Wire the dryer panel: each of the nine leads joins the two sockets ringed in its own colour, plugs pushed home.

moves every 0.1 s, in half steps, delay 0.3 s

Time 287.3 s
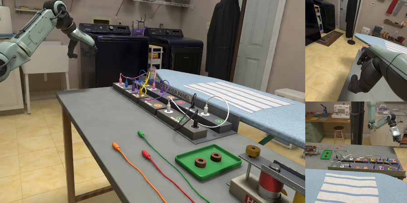C518 R420543530483594530588501548026t522525628i522587630m508552589r487548580e371538430

B500500430
B500500430
B500500430
B500500430
B500500432
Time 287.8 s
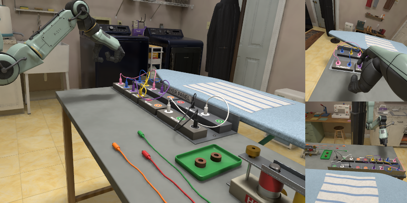C518 R455543510492594533597501523026t522525628i522587630m508552589r487548580e381538427

B500500434
B500500435
B500500436
B500500439
B500500442
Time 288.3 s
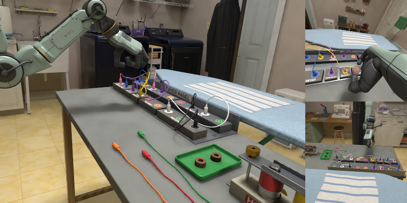C518 R482543482500594534600501497026t522525628i522587630m508552589r487548580e390538421

B500500445
B500500448
B500500451
B500500454
B500500458
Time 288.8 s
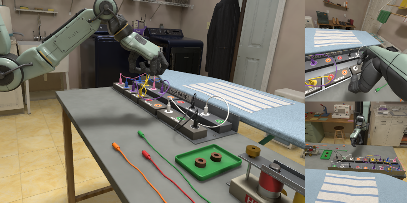C518 R499543453508594533597501475026t522525628i522587630m508552589r487548580e396538414

B500500462
B500500467
R500500503 B500500471
B500500475
B500500480
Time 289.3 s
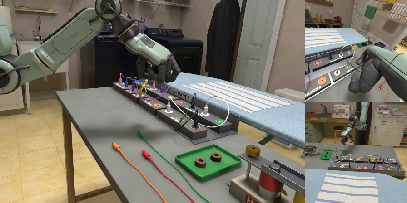C518 R507543429513594531591501459026t522525628i522587630m508552589r487548580e399538408

B500500485
R498500501 B500500490
B500500494
hold
hold
